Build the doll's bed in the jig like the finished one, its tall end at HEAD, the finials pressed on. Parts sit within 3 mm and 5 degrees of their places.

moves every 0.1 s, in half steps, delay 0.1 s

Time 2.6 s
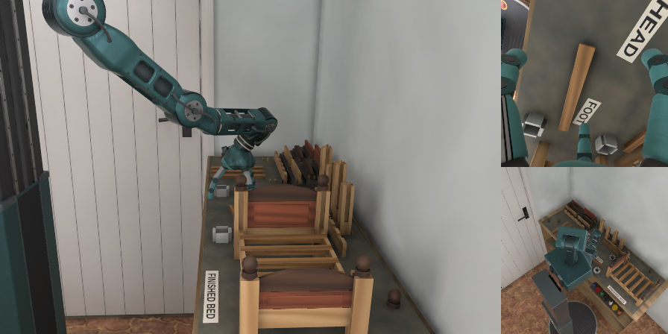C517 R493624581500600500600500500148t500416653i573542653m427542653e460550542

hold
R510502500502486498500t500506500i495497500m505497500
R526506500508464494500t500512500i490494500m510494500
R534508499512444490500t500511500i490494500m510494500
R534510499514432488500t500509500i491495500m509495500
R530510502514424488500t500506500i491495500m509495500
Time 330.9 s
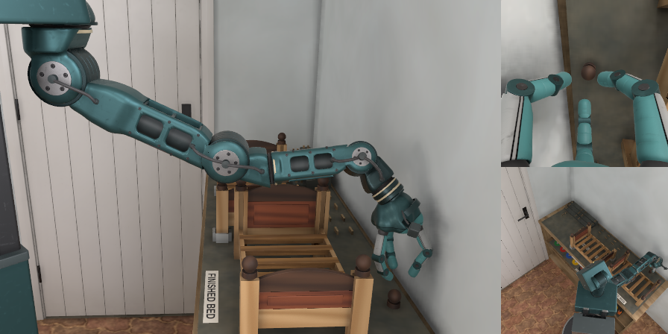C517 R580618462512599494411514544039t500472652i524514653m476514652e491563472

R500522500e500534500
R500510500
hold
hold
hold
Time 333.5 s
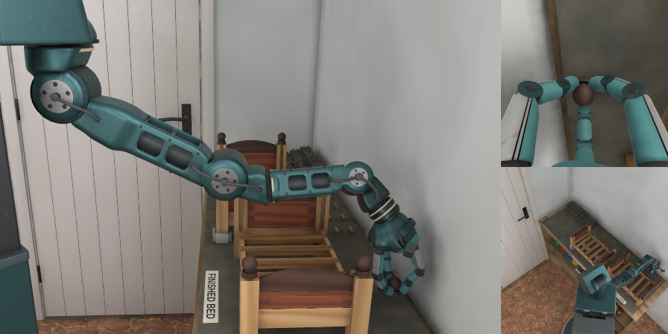C517 R579625464513599494411514544017t500483651i513508651m484509652e490572473

R469398554502496504500t500514493i480489488m521488487
R461404569502496506500t500516491i478488485m524486484
R457410575500496506500t500517491i476487484m525486483
R453418583500494506500i477487484
R451426589502494506500
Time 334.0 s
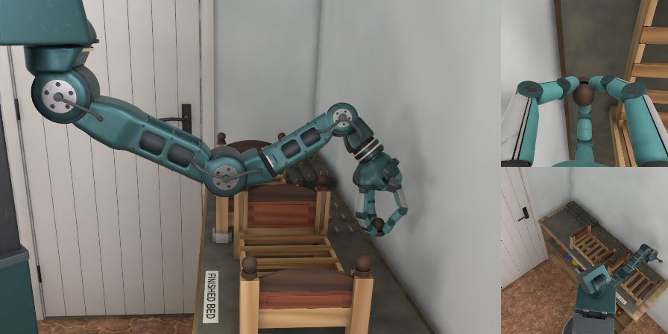C517 R570598479511599495410512541017t500483651i513507651m484509651e489572481

R449434593502494506500
R447440595502494506500
R446448597502494506500
R444454601502494506500i477488485
R442464603502494506500t500514493i479490488m522487486
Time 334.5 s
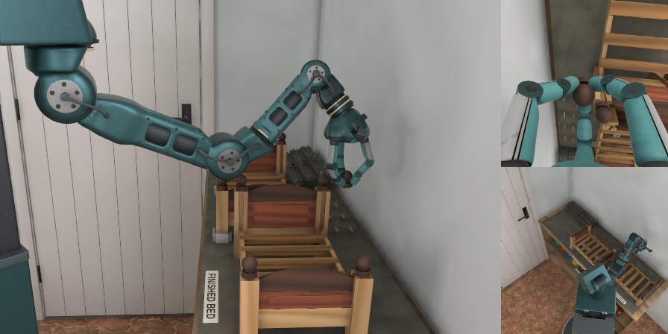C517 R556581504507600497407507536017t500483651i513507651m484509651e488567496

R442474605502494506500t500511495i484492491m518490489
R442492605502494506500i484492491
R446514599502494506500i483492491
R453550581502494506500i483492491
R465576561i483492491
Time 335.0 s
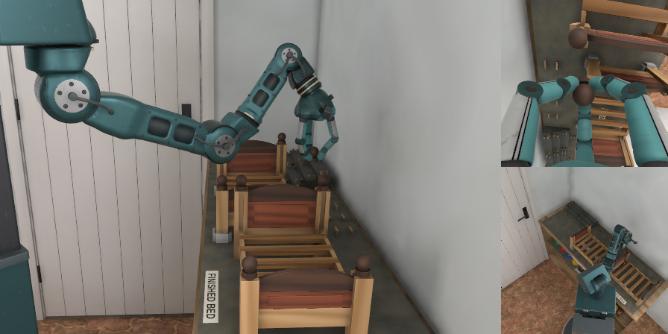C517 R541576530503600499405503531017t500483651i513508651m484509651e481564513

R481578536502498502500i483492491
R492562516i483492491
R498536504i483492491
Ri483492491
R500500498i483492491
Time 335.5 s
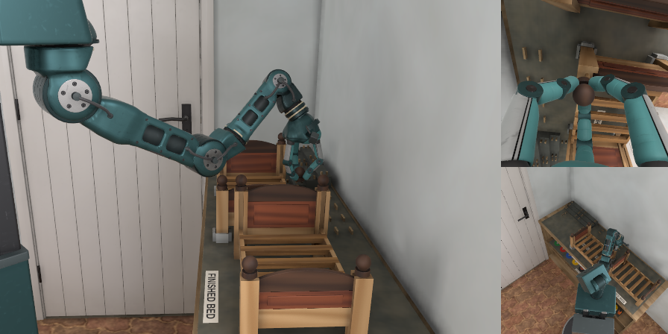C517 R535593542500600500404500529017t500483651i513508652m484509651e474574515

Ri483492491
Ri483493491
R500490500i483493491e500490500
R500478500i483493491e500476500
R500472500i483493491e500470500
R500480500i483493491e500478500
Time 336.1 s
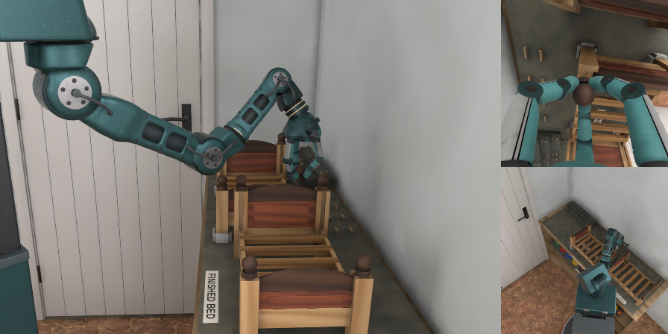C517 R535591542500600500404500529017t500483651i513508652m484509651e474571515

R500492500i483493491
Ri483493491
Ri483493491
Ri483493491
Ri483493491
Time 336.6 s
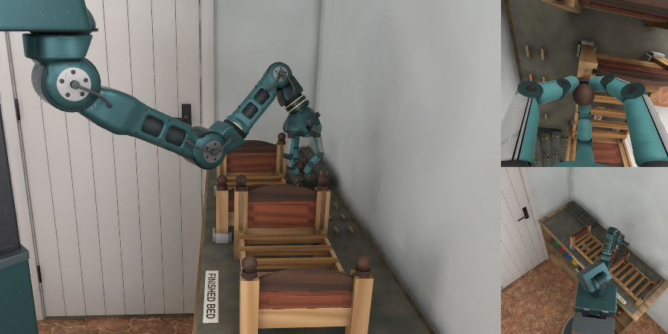C517 R535588542500600500404500529017t500483651i513508652m484509651e474569515

R498504498i483493491
R498522494498500500500i483493491
R500530492i483493491
R500518496i483493491
R500504498i483493491
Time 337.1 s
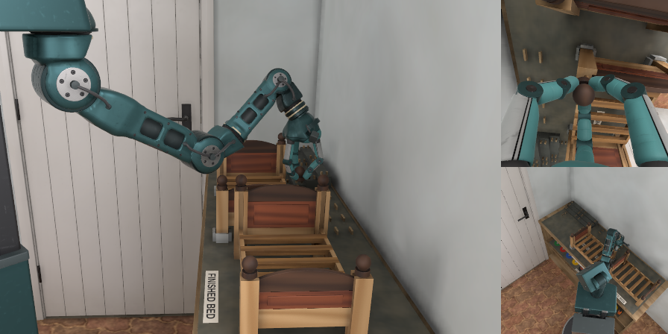C517 R535592540500600499404500529017t500483651i513508652m484509651e473571514

Ri483493491
Ri483493491
R500502502i483493491
R502512502i483493491
R502518502i483494491
R500516500i482494491
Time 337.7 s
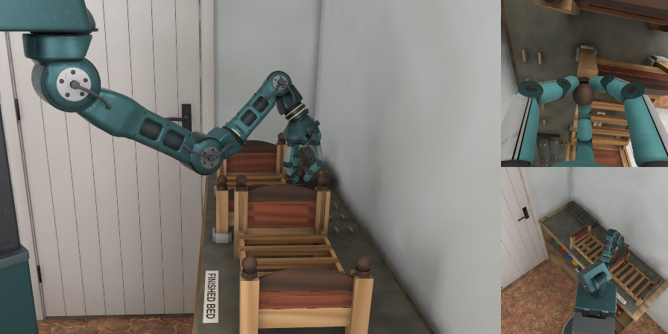C517 R535594540500600499404500529017t500483651i513508652m484509651e473572513

R500512500i482494491
R500514500i482494491
R498518500t499513494i480492489m521488487
Rt499515493i478491487m523487485
Rt499517491i476490485m525486483
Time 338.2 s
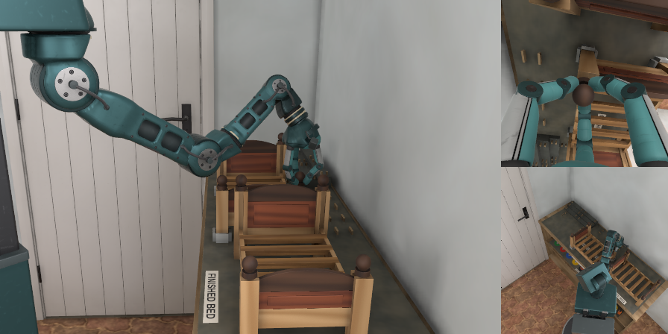C517 R535596540501600500404501529017t500483651i513507651m484509651e472573513

Ri476490485
Rt499517491i476490485
R500510500i476490486
R500494500500500500500i477490486
R500482500i476490486
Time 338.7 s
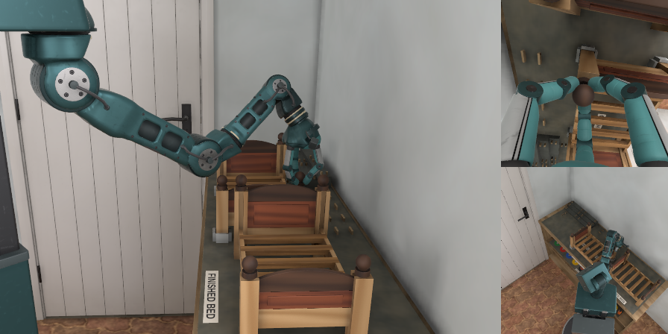C517 R535596540501600500404501529016t500483651i513507651m484509651e472573513

R500484500t499515492i477491486m523487484
Rt499510495i483495491m518490489
Rt499510495i483495491
R500498500t499511495i483495491
Rt499511495i483495491
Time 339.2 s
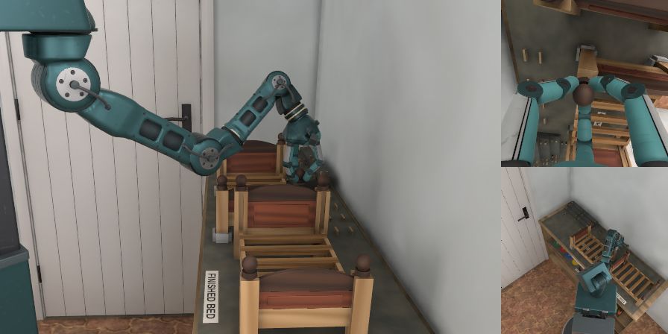C517 R535593540501600500404501529017t500483651i513508651m484509651e473572513

Rt499511495i483495491
R502500502t499511495i483495492
Rt499511495i483495492m519489489
Rt499511495i483495492
Rt499511495i483495491
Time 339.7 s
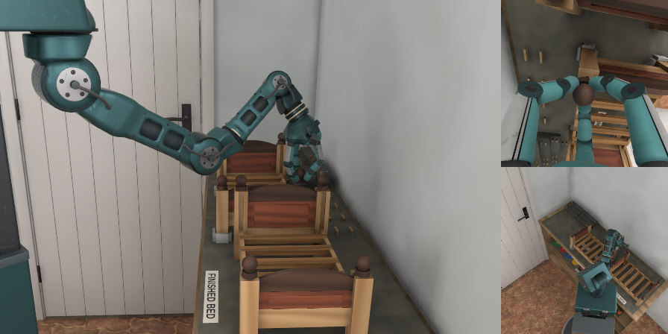C517 R535593541501600500404501529017t500483651i513508652m484509651e473572513

Rt499511495i483495491
Rt499511495i483495491
R498506498t499511495i483495491
R494512496498500500500t499511495i483495492
R494512498t499511495i483495492
R498512500498498500500t499511495i483495491
R500514500t499511495i483495491
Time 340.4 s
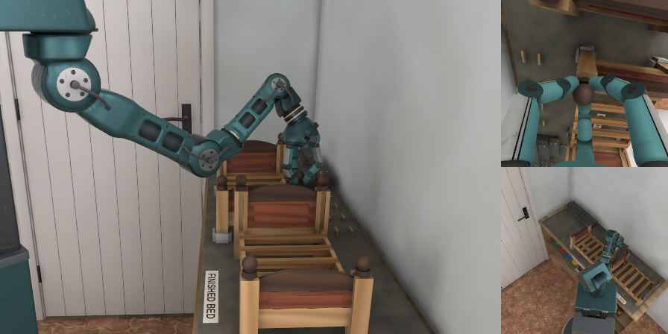C517 R534595540501600499404501529017t500483651i513508652m484509651e472573513

R500516500t499512494i481494490m520488487
R500518500t499514493i479493489m522487486
Rt499516492i477492487m525486484
Rt499517491i476491486m525485483
Rt499517491i476491486
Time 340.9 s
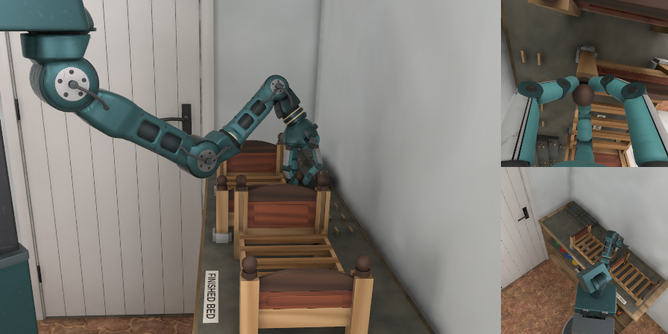C517 R534596540502600499404502528016t500483651i513507651m484509651e472574513

R500516500t499516491i476491486
R500502500t499516491i476491486
R500486500500500500500t499516491i476491486
R502482500t499515492i478492487m523486484
Rt499510495i484496492m518489489
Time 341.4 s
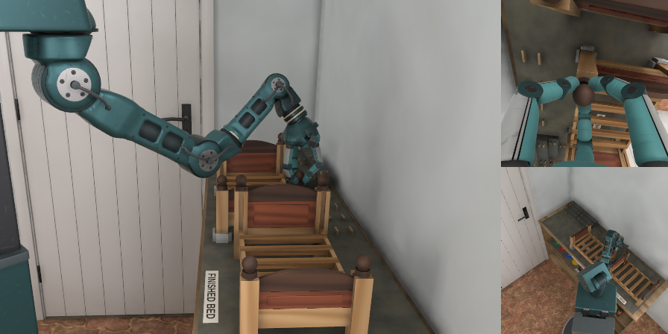C517 R535594540502600499404502528016t500483651i513507651m484509651e472573513

R498496498t499510495i484496492
Rt499510495i483496492m519489488
Rt499510495i483496492
R502506502t499510495i483496492
R502512504496500502500t499510495i483496492
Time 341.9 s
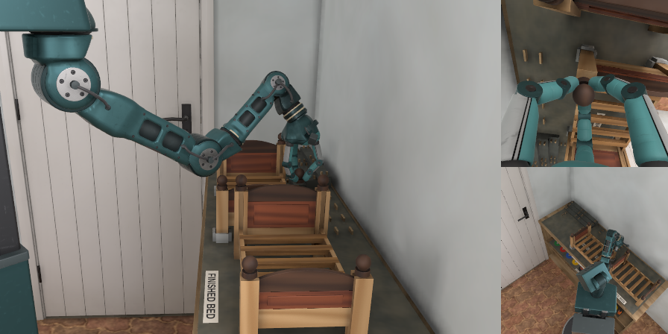C517 R535593540502600499404502528017t500483651i513508651m484509651e472573513

R502512502t499511495i483496492
R500510502t499511495i483496492
R500512500t499510495i483496492
R500514500t499512495i482495491m520488487
R500516500t499514493i479494489m523487485
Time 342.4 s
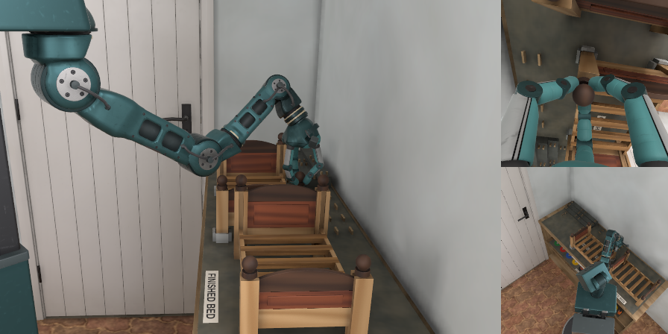C517 R535596541501600498404502528017t500483651i513508651m484509651e472573514

R500516500t499516492i477492487m525485483
Rt499517491i476492486
Rt499517492i477492487
Rt499516492i477492487
R498502500500500500500t499516492i477492487
R500488500t499516491i477492487
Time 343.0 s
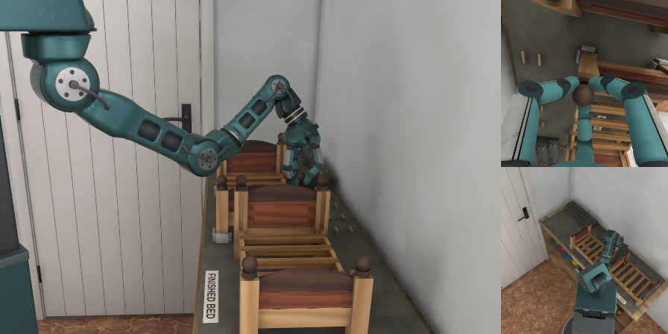C517 R535596541502600498404502528016t500483651i513507651m484509650e472573514

R502484500t499515492i478493488m523486485
R500488500t499510496i484497493m518489490
Rt499510496i484497493
Rt499510495i484496492m520488487
Rt499511495i483496492
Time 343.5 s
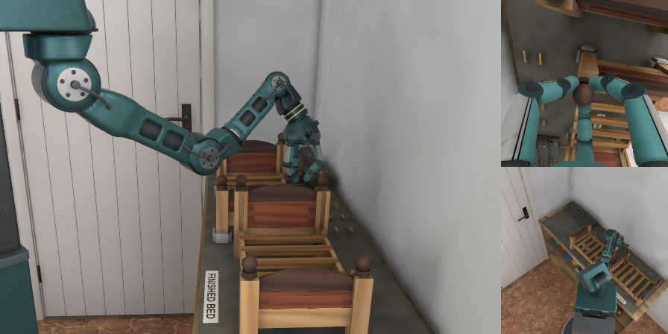C517 R535594540502600498404502528017t500483651i513508651m484509651e472572514

R498504500t499511495i483496492
R492508500498500498500t499511495i483496493
R492510500t499511495i483496493
R496510500498500500500t499511495i483496492
R498514500t499511495i483496492
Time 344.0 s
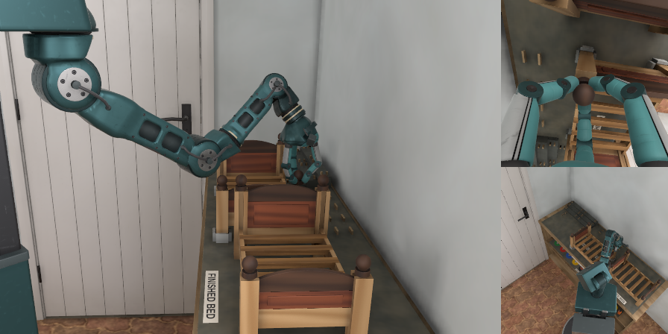C517 R534595540503600497404503528017t500483651i513508652m484509651e471574514

R500516500t499511495i483496492
Rt499511495i483496492
R500502500t499511495i483496492
R500500500t499511495i483497492
Rt499511495i483497492
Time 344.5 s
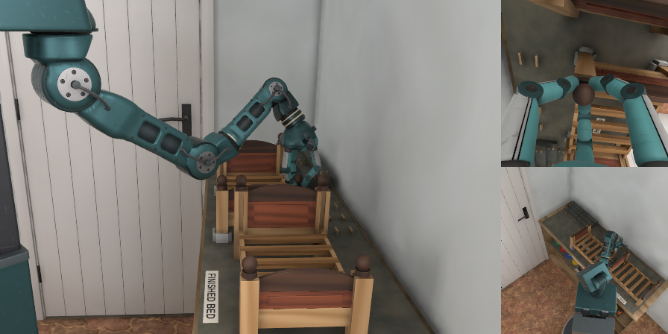C517 R534598540502600496404503528017t500483651i513508652m484509651e470575513

Rt499511495i483497492
R500506500t499511495i483497492
R500514500t499511495i483497492
R500518500t499512494i482496491m521487487
R500524500t499514493i480495489m522487486
R500528500t499516492i477493487m523486485
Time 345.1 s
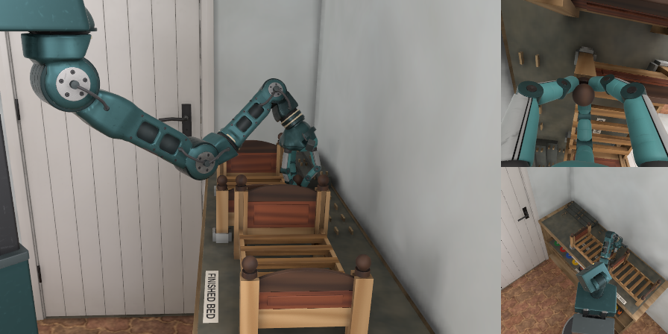C517 R534598540503600497404504528017t500483651i513507652m484509651e470575513

R500528500t499516491i476492486m524485483
Rt500517491i477486484m523486486
hold
R502520502
R502512502
R502504500
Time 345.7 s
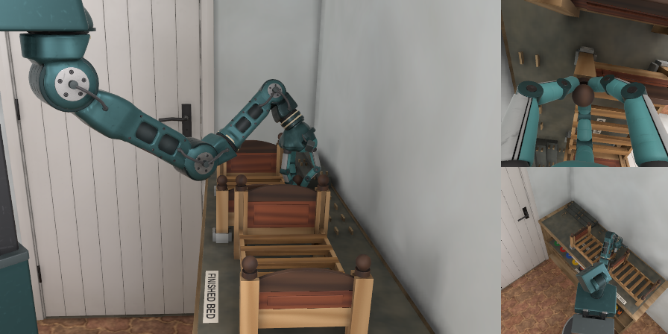C517 R534598540503600497404504528016t500483651i512507651m484509650e470575513

R500496500
R500494500
R500492500t500516491i478487485m522487486
Rm523487486
R500492498t500517491i477487484m524486485
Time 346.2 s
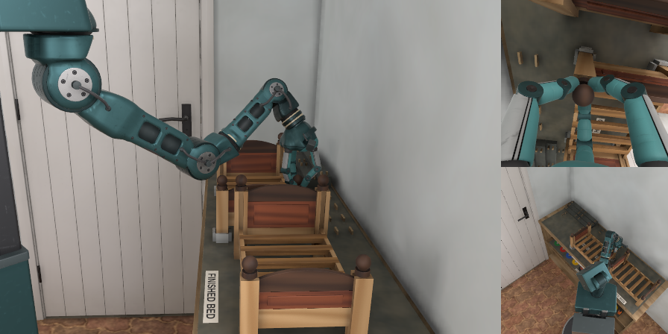C517 R534598541502600497404503528016t500483651i512507651m484509651e470575513

hold
hold
R500502500
R500506500
Rt500515492i479488486m521488487
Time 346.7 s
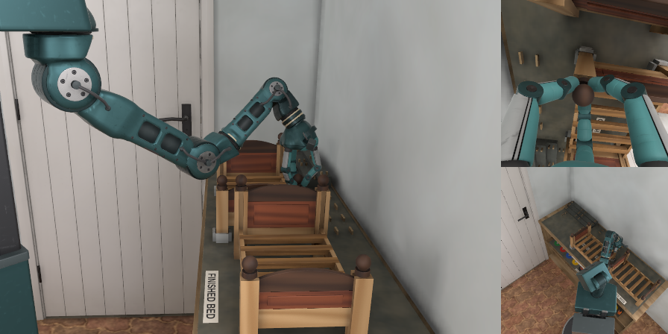C517 R534598541502600497404503528016t500483651i512507651m484509651e471575513

R500502500t500512494i484491490m517490491
Rt500504498i494497497m506497497
Rt500499500i501500500m499500500
Rt500499500
Rt500499500i501501500m499501500
R500502500t500498500i502501500m499501500
Rt500494500i506504500m495503500
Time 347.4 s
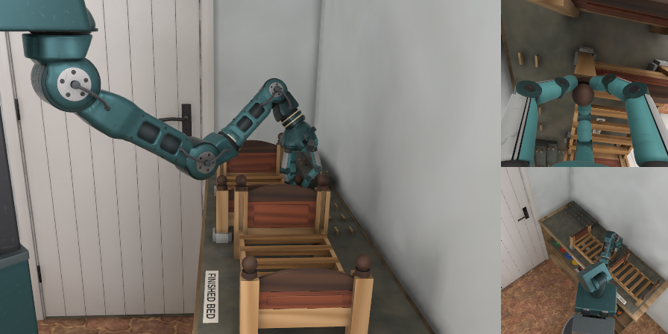C517 R534598540502600497404503528022t500481651i515509651m482511651e470575513

Rt500492500i510506500m492504500
Rt500494501i509505501m494503501
Ri505503501m498501501
R500496500t500499501m500500501
R500478500t500499500
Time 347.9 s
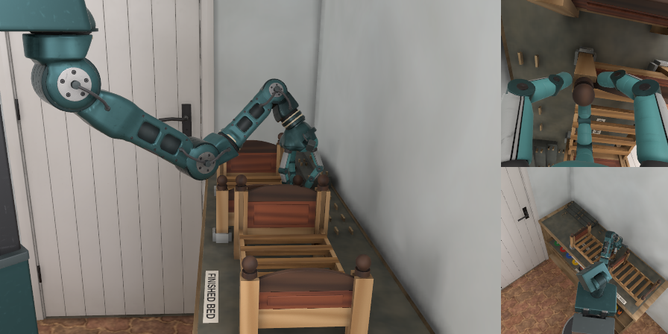C517 R534598540502600496404503528039t500473652i524514652m475514652e470575513

R500454500t500496500i503501500m498501500
R496436496504498496500t500491500i507504500m493504500
R490432492508498492500t500486500i512507500m488507500
R482442488514500484500t500484500i515508500m485509500
R474458482518500476500t500483500i516509500m484509500
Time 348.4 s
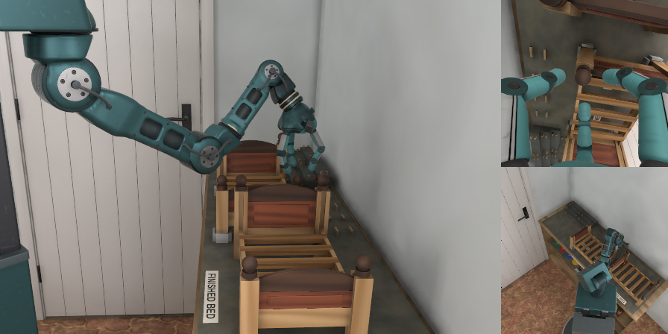C517 R533584540507600501404507527060t500461653i533519652m467519652e472572515

R468470481522500472500t500483500i516509500m484509500
R466476481522500472500t500487500i512507500m488507500
R468482479522498472500
R470486480522498472500
R474492482520500474500
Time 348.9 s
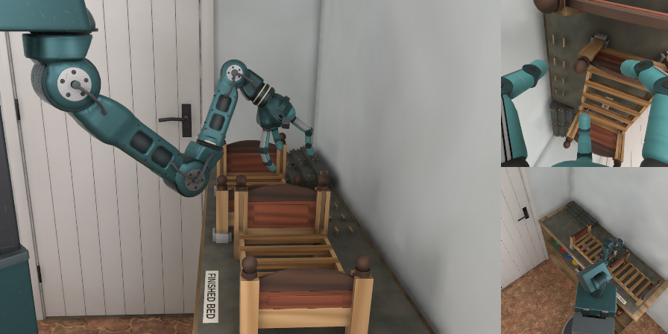C517 R525577535533592521408526530102t500440653i551530652m449530653e464584509

R478498484516500480500
R486500492510500488500
R496500498
hold
hold
